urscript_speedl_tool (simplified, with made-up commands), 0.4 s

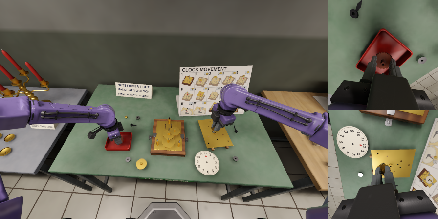R 249 548 351, 0 100 0, -28 0 96, 11. L -245 649 340, 0 100 0, 45 0 -89, 34. Base. Head 0 50. Camera 695, 0 77 64, 100 0 0

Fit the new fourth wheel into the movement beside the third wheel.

right: speedl(in_tool([0.000, 0.000, 0.000, 0.00, 0.00, 0.00]), a=5)
right: rq_move(255)
left: speedl(in_tool([0.005, 0.012, -0.062, 0.00, 0.00, 0.15]), a=5)
left: rq_move(164)
set_base([0.000, 0.000, 0.000])
set_head([0.00, 0.00])
